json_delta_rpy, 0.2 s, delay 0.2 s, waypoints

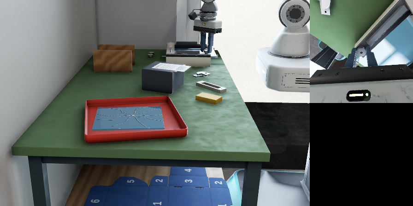R 380 -57 71, 0 0 -100, 76 -65 0, 24. Base. Camera 435 1506 402, 9 -93 -34, -99 -10 0

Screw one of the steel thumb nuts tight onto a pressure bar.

{"arm": {"position": {"x": -0.1, "y": -0.7, "z": 0.3}, "rotation": {"roll": -0.5, "pitch": 0.4, "yaw": -43.8}, "grip": 0.26}, "base": {"forward": 0.4, "left": 0.0, "turn_left": 0.0}}
